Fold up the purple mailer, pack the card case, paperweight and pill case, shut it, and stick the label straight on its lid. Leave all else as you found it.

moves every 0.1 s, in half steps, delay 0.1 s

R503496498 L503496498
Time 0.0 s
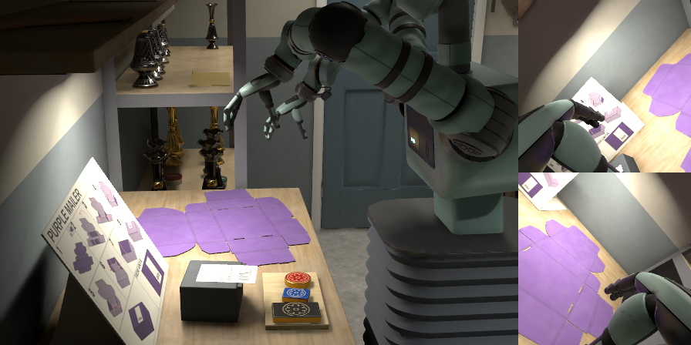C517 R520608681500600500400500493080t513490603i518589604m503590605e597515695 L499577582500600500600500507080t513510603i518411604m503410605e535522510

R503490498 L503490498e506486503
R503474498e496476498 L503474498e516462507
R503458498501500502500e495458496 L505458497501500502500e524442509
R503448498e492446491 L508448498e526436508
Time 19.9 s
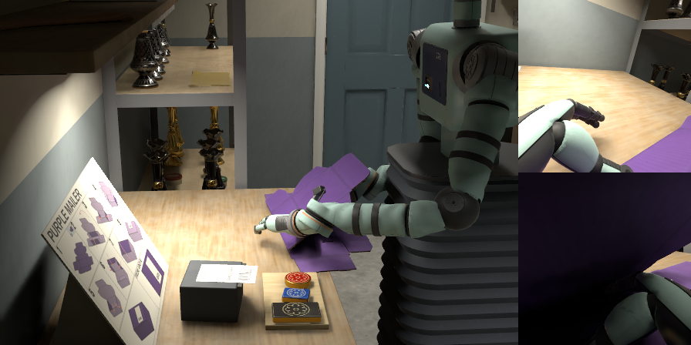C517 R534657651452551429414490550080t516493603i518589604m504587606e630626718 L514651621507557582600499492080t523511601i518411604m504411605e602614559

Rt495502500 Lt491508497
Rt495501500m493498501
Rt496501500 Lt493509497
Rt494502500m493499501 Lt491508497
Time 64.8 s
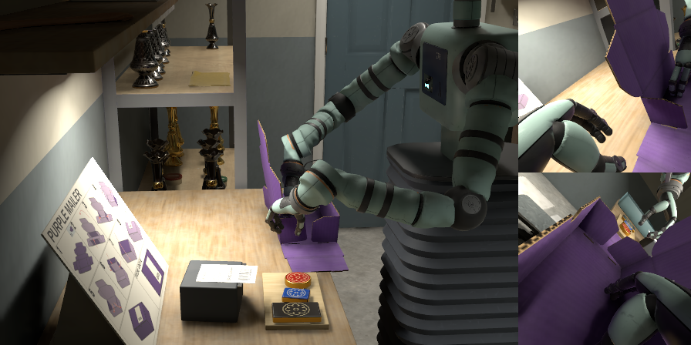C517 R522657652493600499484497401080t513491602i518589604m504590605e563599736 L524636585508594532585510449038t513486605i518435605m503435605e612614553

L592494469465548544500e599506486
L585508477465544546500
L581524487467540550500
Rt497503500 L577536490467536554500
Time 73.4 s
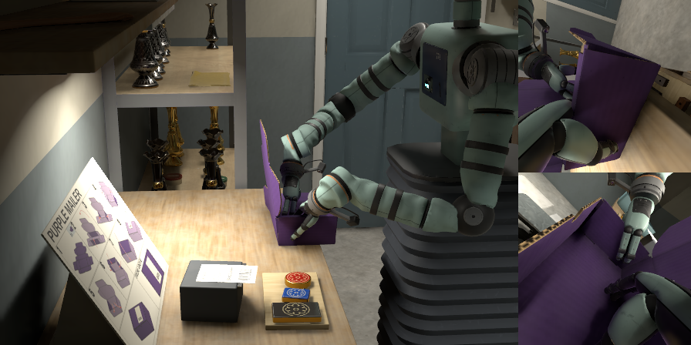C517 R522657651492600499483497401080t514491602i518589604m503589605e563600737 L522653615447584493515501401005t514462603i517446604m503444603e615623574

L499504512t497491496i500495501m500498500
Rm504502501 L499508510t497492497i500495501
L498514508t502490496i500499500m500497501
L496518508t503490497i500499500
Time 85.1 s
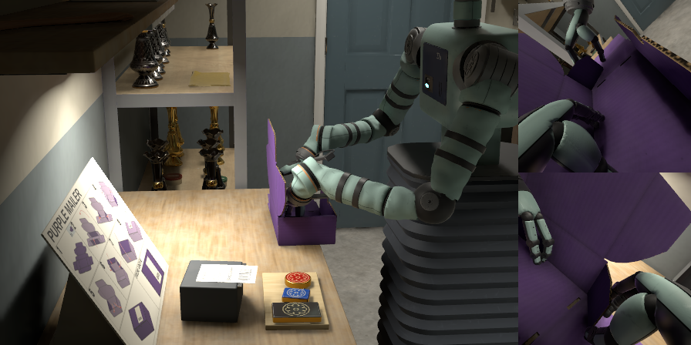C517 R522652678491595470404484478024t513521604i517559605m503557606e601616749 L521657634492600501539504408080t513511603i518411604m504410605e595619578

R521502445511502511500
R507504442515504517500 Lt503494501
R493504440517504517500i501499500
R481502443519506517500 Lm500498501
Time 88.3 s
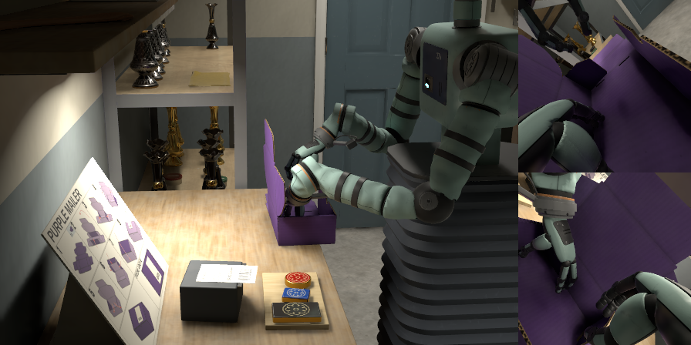C517 R529634665484598494408483466024t513521604i518558605m504558605e602624728 L521657634493600500539503408080t514511602i518411604m503409605e595618578

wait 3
Lm504506502
hold
Lm504507502
hold
hold
R504492542504482496500t500493500i500506500m500507500
R509488587510464493500t500488500i500512500m500512500
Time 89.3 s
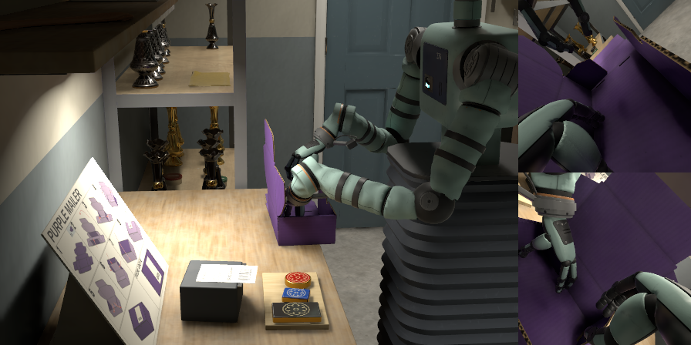C517 R530634669485599495409484461026t513520604i518559605m504559605e602622732 L521657634492600500540503408080t513511602i518411604m503409605e595618578

R514490605512458495500t500488500i499512500m500512500
R518496603512456501500 Lt499495501m503508502
R523508597509454513500
R527522592509454523500t500498500
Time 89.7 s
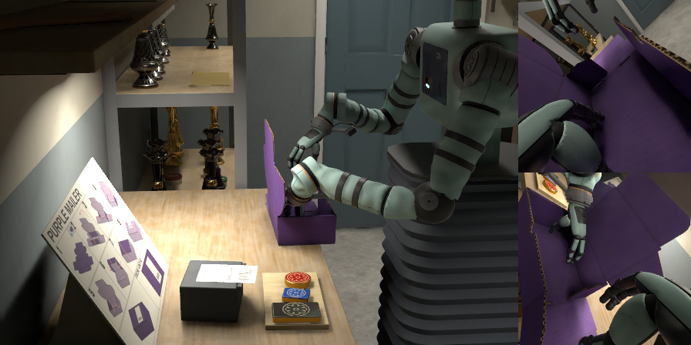C517 R533634691483599499428487432048t513509604i517570605m504570605e606610759 L521657634492600500540503408080t513512602i518411604m503410605e595618578

R534534580508454531500e581430583
R540546564510456537500e579436561
R552558541512462541500
R559568517512466541500
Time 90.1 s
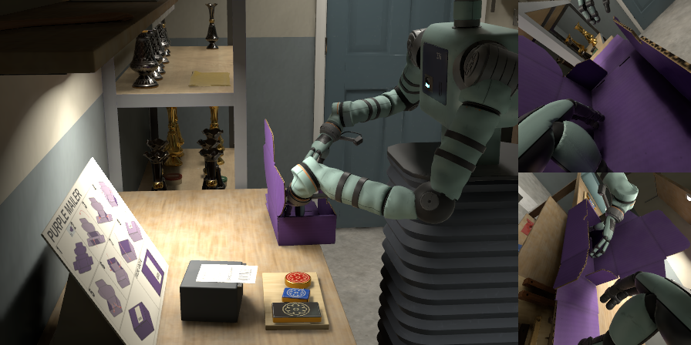C517 R542644705458591496459477412050t513508604i517571605m504570605e623596774 L521657634492600500540503408080t513512602i518411604m503410605e595618578

R551568483510474539500 Lm504508501
R535560454506482532500
R507532442503490518500 Lt500494501
R481508449500498502500 Lm505508502
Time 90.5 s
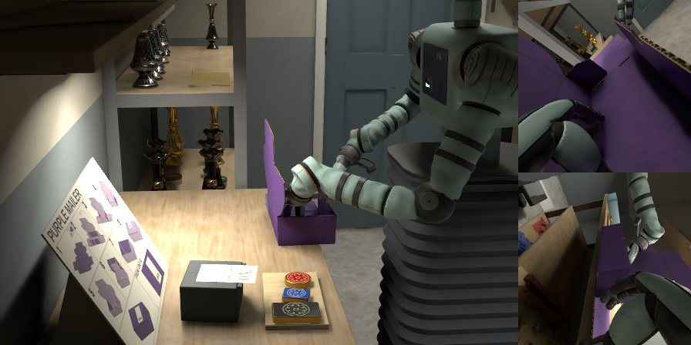C517 R549655698439579493478474406050t513508604i517571605m504570605e630601769 L521657635492600500540503408080t512512602i518411604m503410605e595618578

R460496468493502480500
R449492485488504461500
R445490489483508451500e405492511
R449488483479514445500
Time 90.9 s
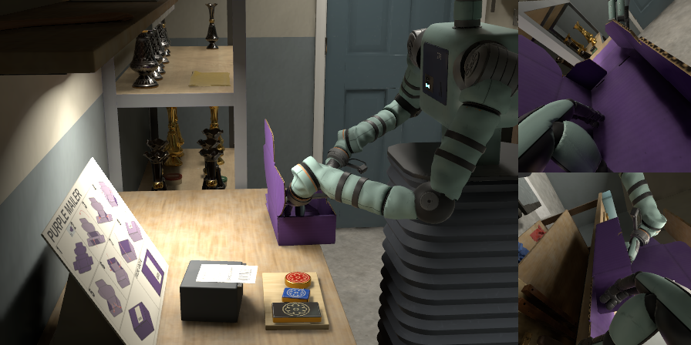C517 R540655693459590488468473409050t513508604i517571605m504570605e615603768 L521657634492600500540503408080t513511602i518411604m504410605e595618578

R457486474477520445500m499501500
R464488464475526448500m499502500
R475490454474534456500 Lm504508503
R487490447478542467500
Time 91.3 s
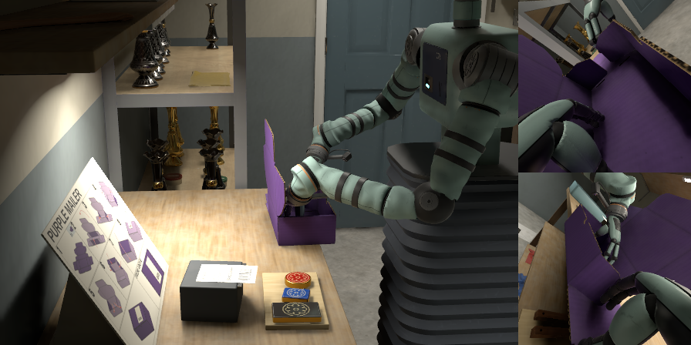C517 R534653686490597476445475420050t513508604i517571605m503570605e604604765 L521657634492600500540503408080t513512602i518411604m504410605e595618578

R499492444487548483500
R509494442496550498500m500499500
R515494443504550504500i501501501 Lm503508502
R521494445510550507500
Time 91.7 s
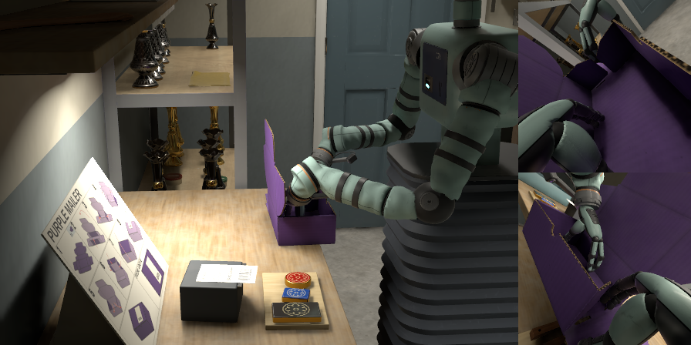C517 R535652674491595471418476447050t513508604i517570605m503571605e611617749 L521657634492600500540503408080t513511602i518411604m504410605e595619578

R527496449518546505500e580536364
R533496452522542499500e556518389
R540496460522536497500e545506412
R542496470520530497500e538498432 Lm503509502
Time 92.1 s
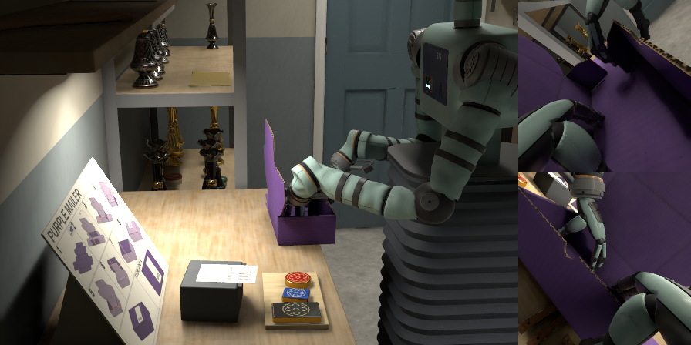C517 R543652663483598490405481477051t513508604i518571606m503571605e630626718 L521657634492600500540503408080t513511602i518411604m504410605e595619578

R527496484514518499500e522498461
Ri500499499
Lt499495500
hold
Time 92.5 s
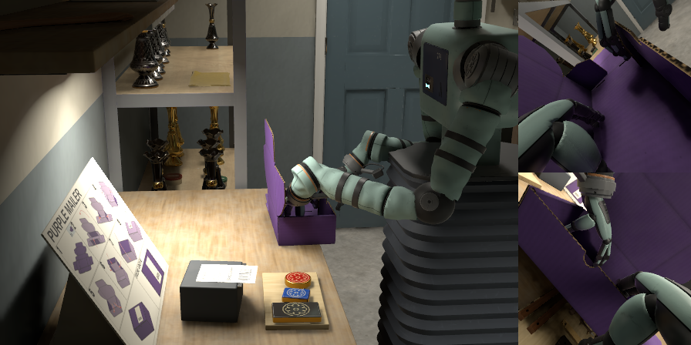C517 R547651661483598497403482483050t513508604i518571605m503571605e633626713 L521657634492600500540503408080t513511602i518411604m504410605e595619578

hold
Lt499494501
hold
Lt499493502
hold
R494498502498498500500 Lm503510502
R472488506496490502500e458504540 Lt500492502
R449472509494480504500i500499501e418504571
